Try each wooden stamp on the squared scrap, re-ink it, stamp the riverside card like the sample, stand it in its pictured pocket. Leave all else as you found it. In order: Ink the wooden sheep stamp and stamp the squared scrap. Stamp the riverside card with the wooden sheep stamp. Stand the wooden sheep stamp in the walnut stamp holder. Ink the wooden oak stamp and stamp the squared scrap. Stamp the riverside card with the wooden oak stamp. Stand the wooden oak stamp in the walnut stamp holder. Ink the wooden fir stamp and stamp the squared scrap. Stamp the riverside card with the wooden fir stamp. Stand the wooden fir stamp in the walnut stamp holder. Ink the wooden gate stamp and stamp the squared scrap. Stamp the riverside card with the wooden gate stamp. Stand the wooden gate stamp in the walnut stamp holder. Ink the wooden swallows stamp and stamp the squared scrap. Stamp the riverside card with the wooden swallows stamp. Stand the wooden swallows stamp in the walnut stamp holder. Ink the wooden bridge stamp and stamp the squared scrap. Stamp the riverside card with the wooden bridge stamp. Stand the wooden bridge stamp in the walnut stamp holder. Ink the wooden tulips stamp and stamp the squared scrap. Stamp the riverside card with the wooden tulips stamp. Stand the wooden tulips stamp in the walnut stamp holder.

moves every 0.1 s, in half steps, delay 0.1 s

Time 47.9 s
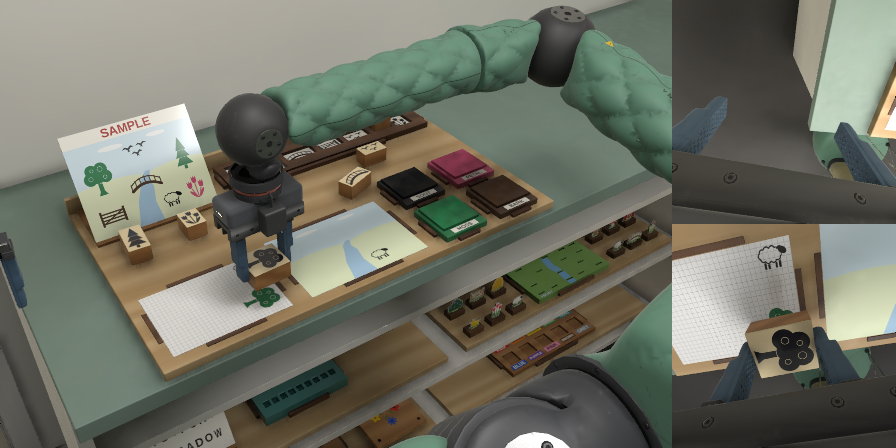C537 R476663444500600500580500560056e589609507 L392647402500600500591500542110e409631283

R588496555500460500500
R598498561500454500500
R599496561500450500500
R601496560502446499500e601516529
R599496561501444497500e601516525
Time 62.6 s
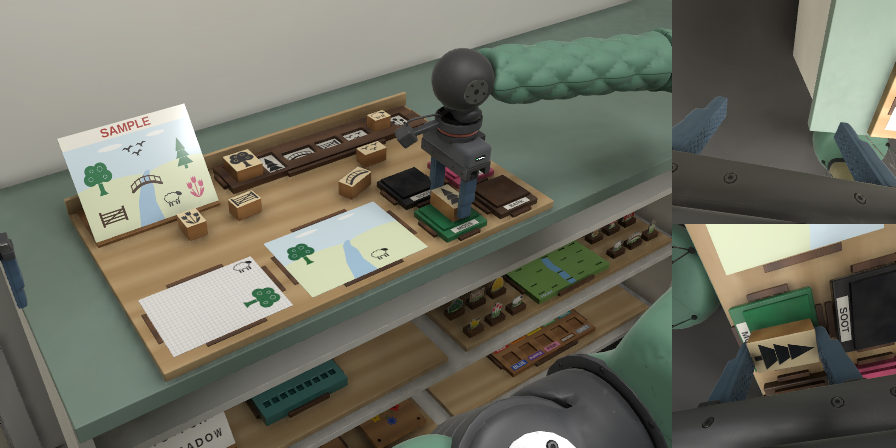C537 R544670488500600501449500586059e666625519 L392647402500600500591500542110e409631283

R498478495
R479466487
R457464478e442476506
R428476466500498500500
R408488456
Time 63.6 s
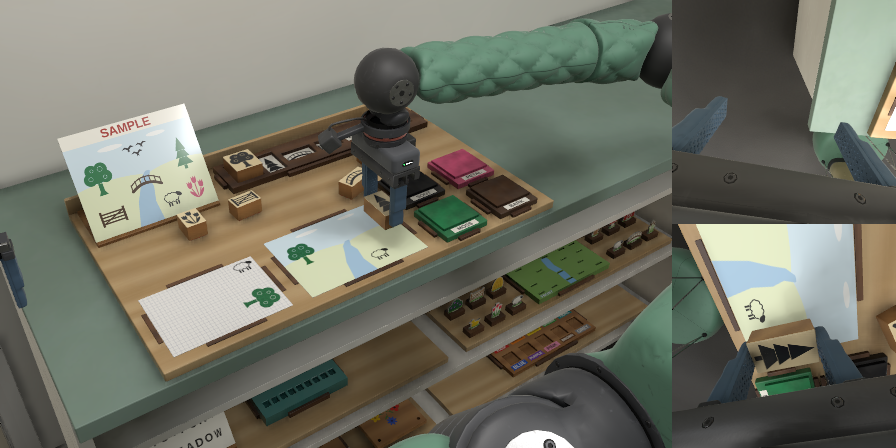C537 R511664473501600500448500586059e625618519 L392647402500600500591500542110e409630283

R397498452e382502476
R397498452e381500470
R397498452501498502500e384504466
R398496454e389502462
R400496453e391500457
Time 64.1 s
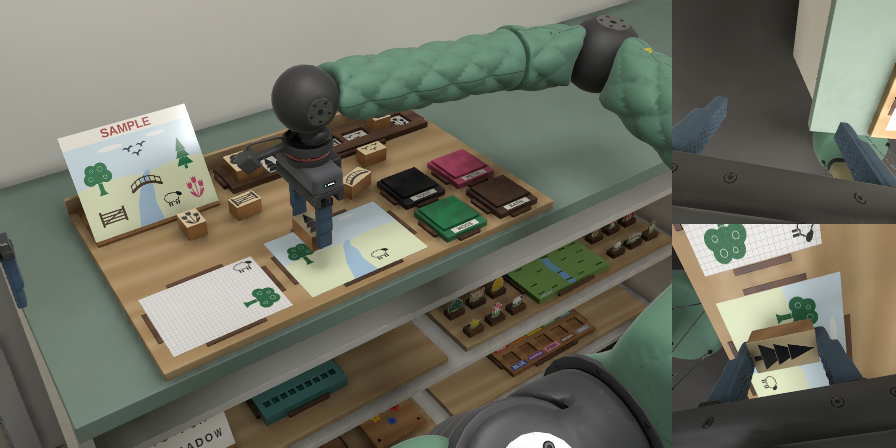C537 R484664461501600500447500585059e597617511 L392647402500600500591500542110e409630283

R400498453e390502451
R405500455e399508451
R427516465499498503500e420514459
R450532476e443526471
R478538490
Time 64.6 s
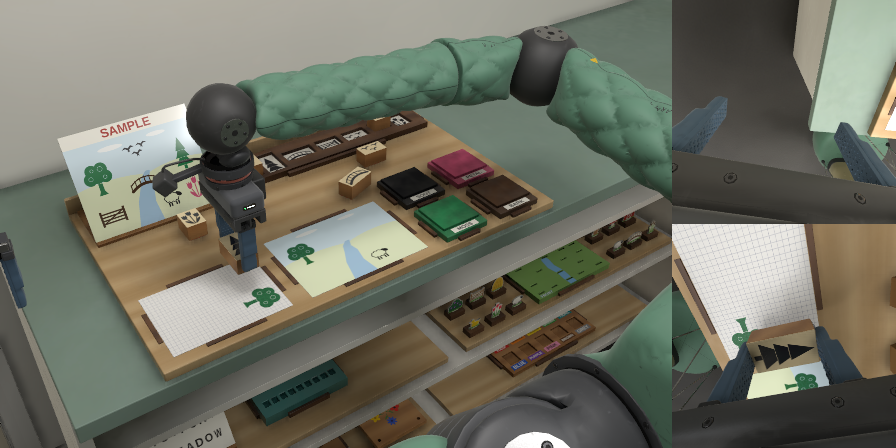C537 R461667450500600500446500584059e576618502 L392647402500600500591500542110e409631284

R494536496
R502530499
R502524499
R504514498
R504510498500500500500
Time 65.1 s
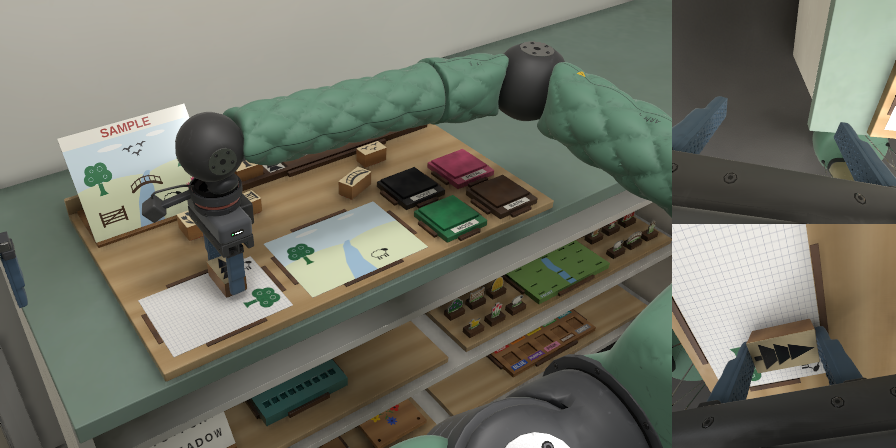C537 R459674450500600500446500584059e575622501 L392647402500600500591500542110e409631283

R504496498
R504476500
R517446503
R534426511e518462507
R561436523
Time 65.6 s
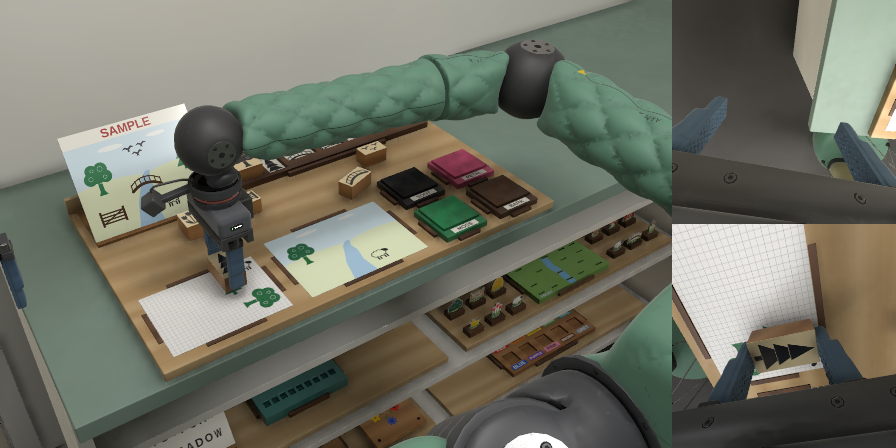C537 R460668451500600500446500584059e578618502 L392647402500600500591500542110e409631284

R582458536
R596482543
R601492545
R605496545e593504537
R605496545
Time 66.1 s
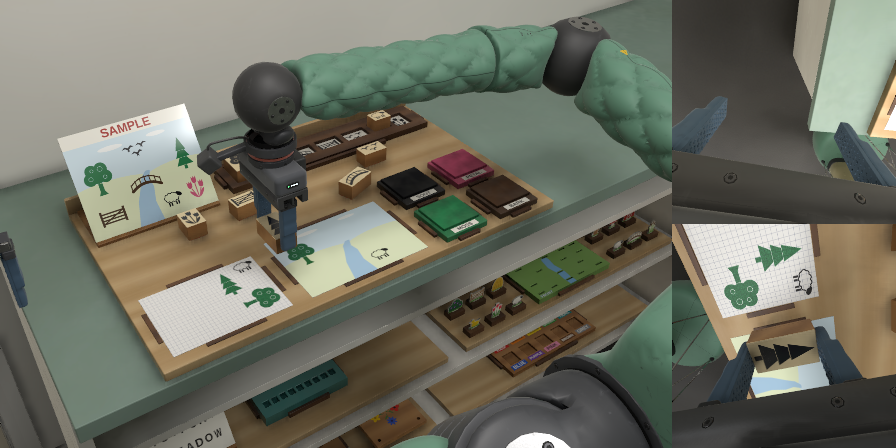C537 R482661460499600500446499584059e600616513 L392647402500600500591500542110e409631283

R607496544
R605498545
R604498546e599510521
R605498545e604506517
R605498545
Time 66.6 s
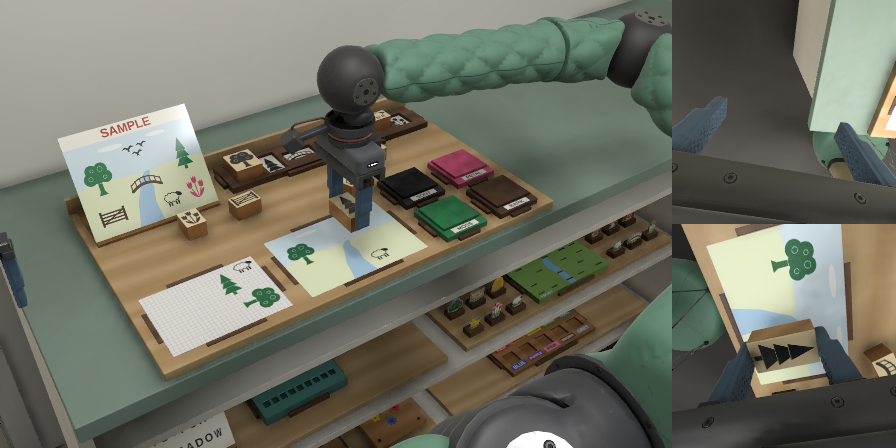C537 R509661472499600500446499584059e629617519 L392647402500600500591500542110e409631283

R606498547
R604498546
R603500544
R594512539e592514494
R581524534e584514493
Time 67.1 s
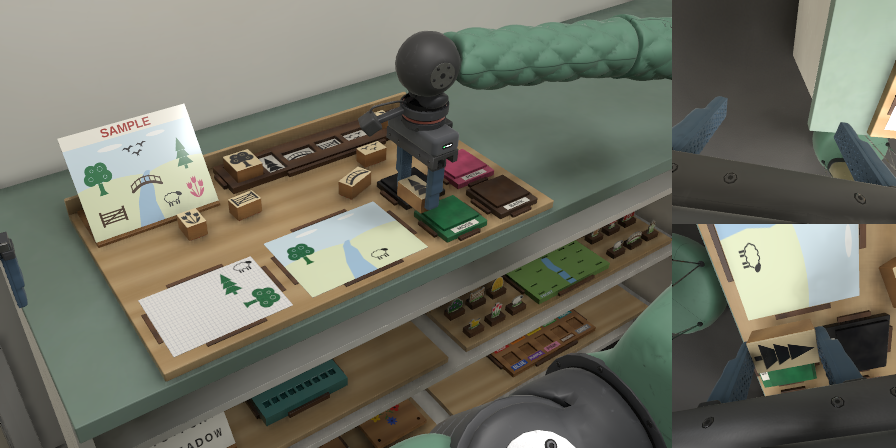C537 R535661484499600500446500584059e658621520 L392647402500600500591500542110e409631283

R552534523e550522495
R524538509
R507536501
R502528499
R502516499
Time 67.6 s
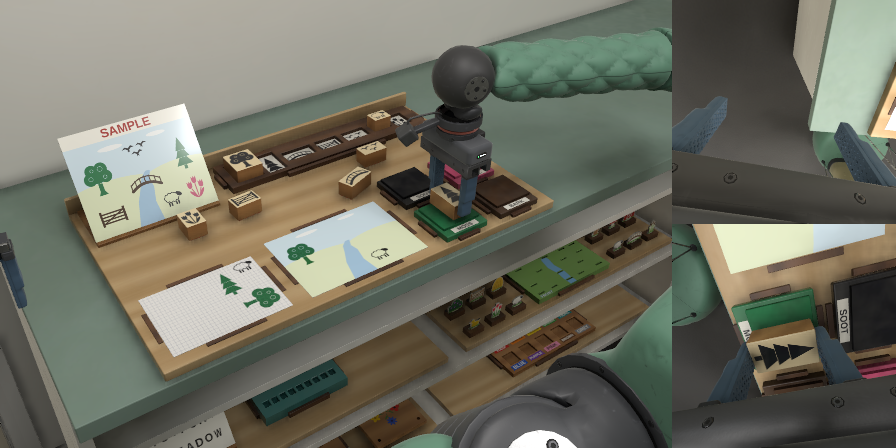C537 R544670488500600500446500584059e666625519 L392647402500600500591500542110e409631283

hold
hold
hold
R502496499
R497478499
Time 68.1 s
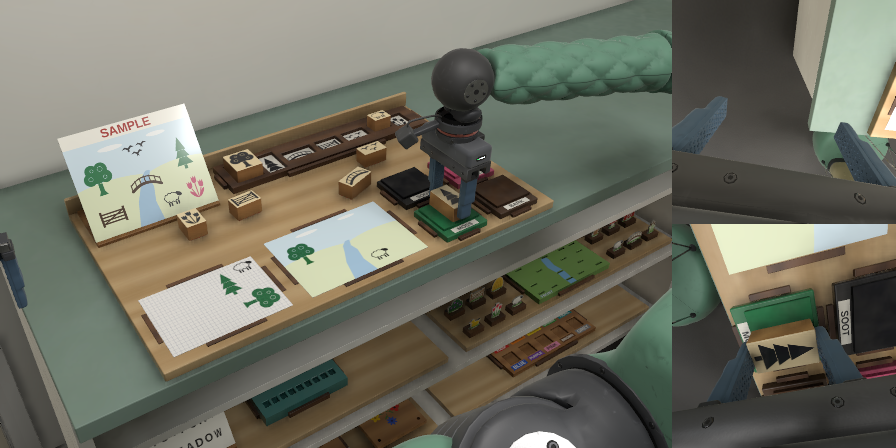C537 R544670488500600500446500584059e666625519 L392647402500600500591500542110e409631283

R479460496
R456452494
R425464490e414478508
R401482489e391486507
R395504490e383500504
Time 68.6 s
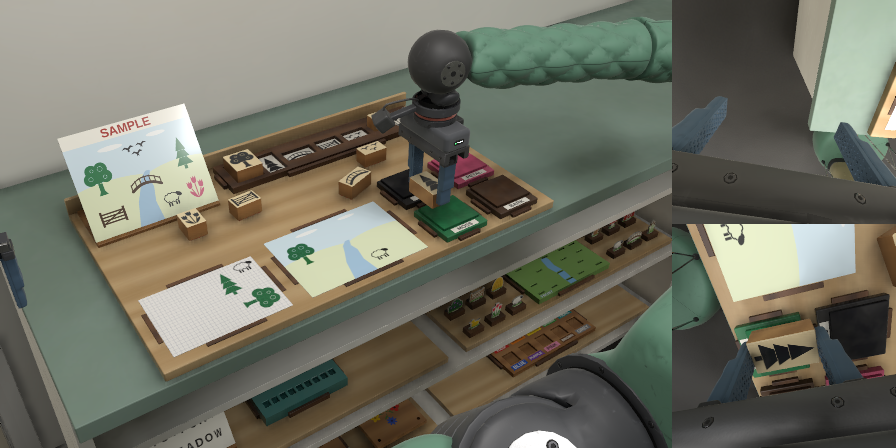C537 R530663487500600500446500584059e650620520 L392647402500600500591500542110e409631283

R406522491e400512501
R438538495
R468542497
R491536500
R499530498
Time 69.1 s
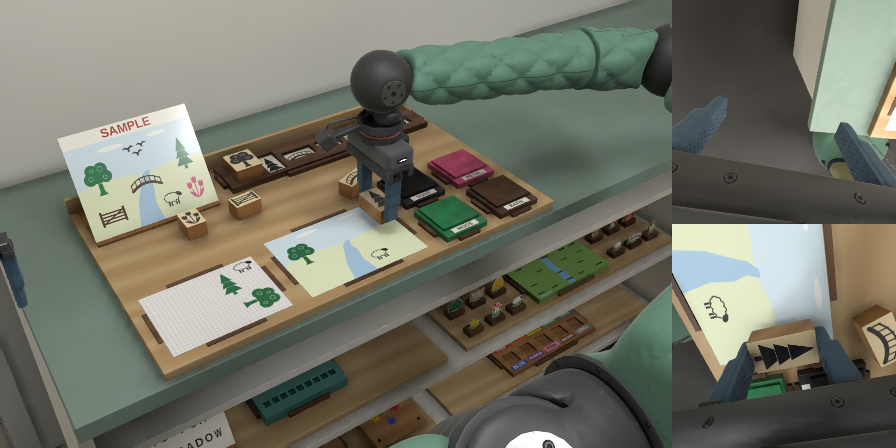C537 R515671486500600500446500584059e636624520 L392647402500600500591500542110e409631283

R502524499
R502522499
hold
R502514499
hold
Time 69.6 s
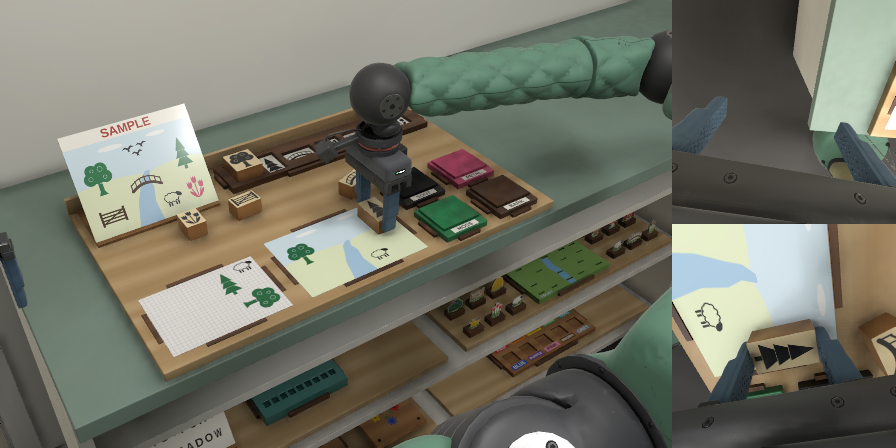C537 R515674486500600500446500584059e636626521 L392647402500600500591500542110e409631283

hold
R502496499
R498478501
R490454511
R478442523
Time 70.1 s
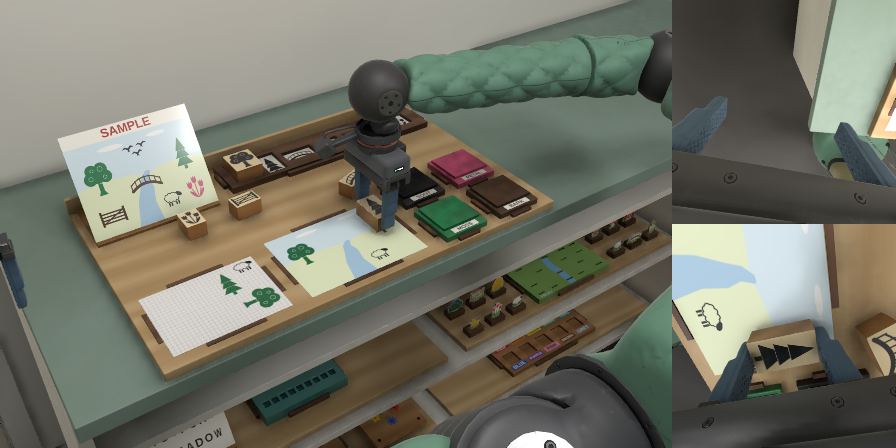C537 R513671487500600500446500584059e635625520 L392647402500600500591500542110e409631283

R458452543e458474495
R439470560e442486493
R429486571e432492491
R426494575
R422496576
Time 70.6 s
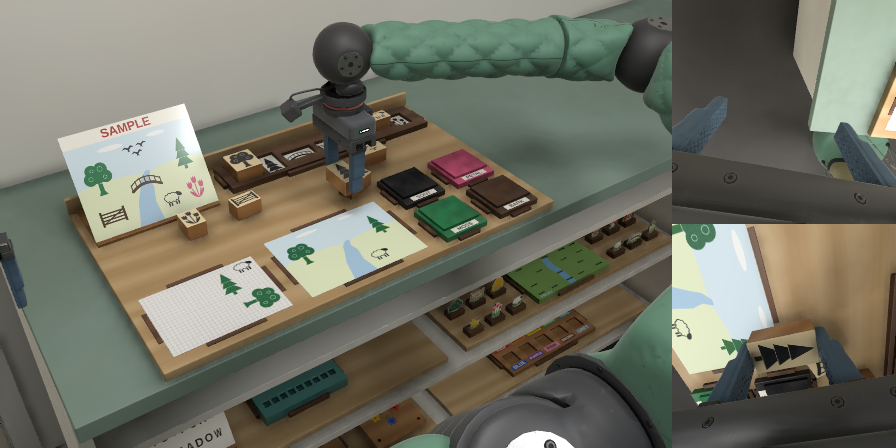C537 R498664502500600499446501584059e623620519 L392647402500600500591500542110e409631283

R425496573
R424496576
R425498577e411502478
R424500576e412500474
R432504568e415504472
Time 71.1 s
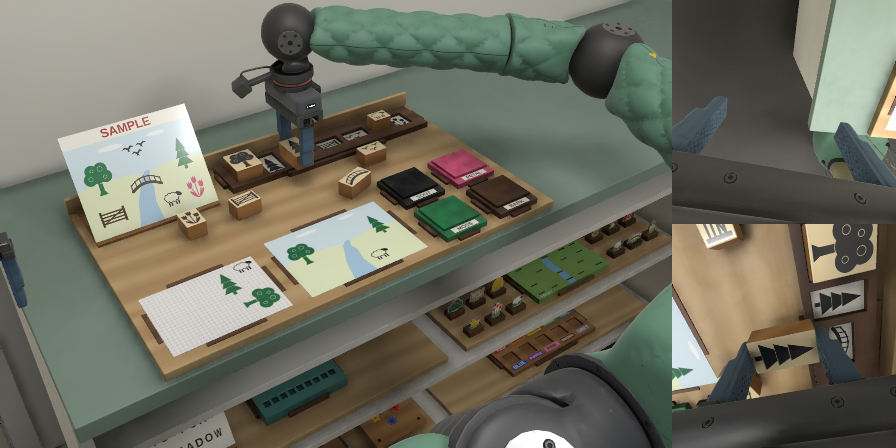C537 R478664521500600499446501584059e604620514 L392647402500600500591500542110e409631283

R447516552e423512475
R464524536
R484526518
R499522507
R502520499
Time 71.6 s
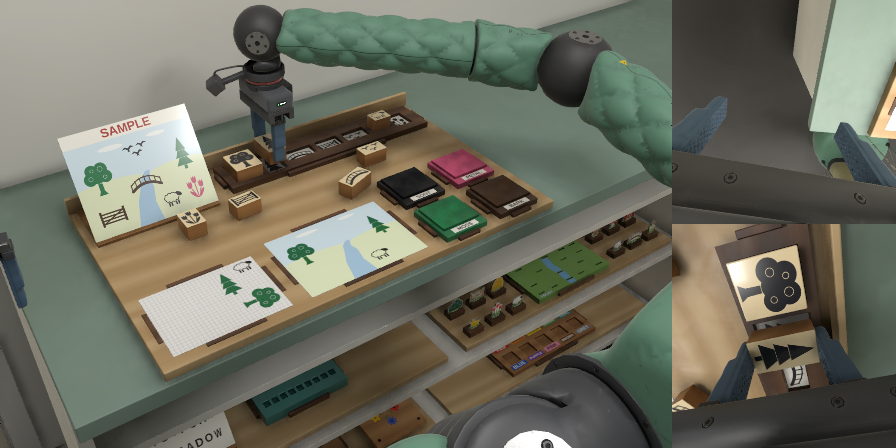C537 R470670530500600500446500584059e596623511 L392647402500600500591500542110e409631283

R501520497
R501512497
hold
hold
R504496498500500500513
hold
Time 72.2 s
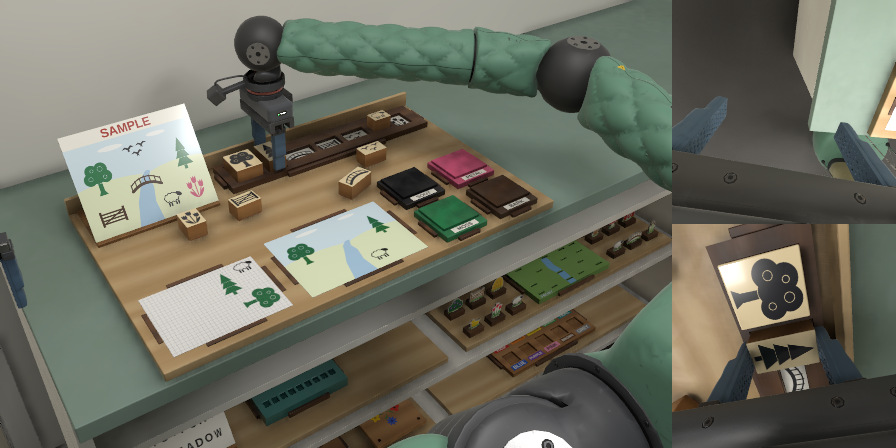C537 R469673530500600500446500584059e595624512 L392647402500600500591500542110e409631283

hold
hold
R502494499
R502478499
R504460498
R501444488
